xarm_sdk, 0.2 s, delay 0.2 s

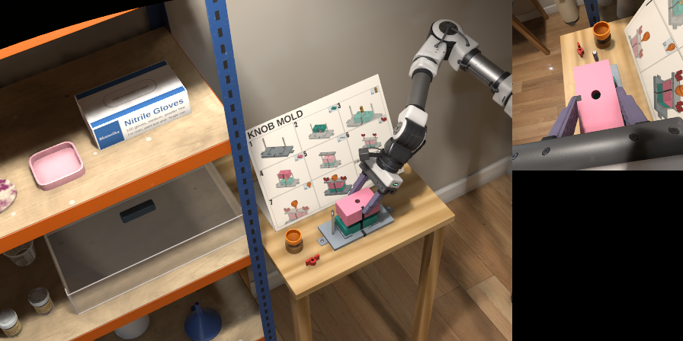R 663 269 111, 44 46 -77, 71 -70 0, 56. Base. Camera 405 1450 1611, 28 -61 -75, -94 -32 -9
arm.set_servo_cartesian([662.5, 268.7, 111.4, -179.7, -39.3, 45.4])
arm.set_gripper_position(432)
base.move(0.0, 0.0, 0.0)

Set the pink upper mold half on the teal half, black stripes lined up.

arm.set_servo_cartesian([661.9, 267.5, 102.4, -179.8, -39.3, 45.6])
arm.set_gripper_position(341)
base.move(0.1, 0.0, 0.0)
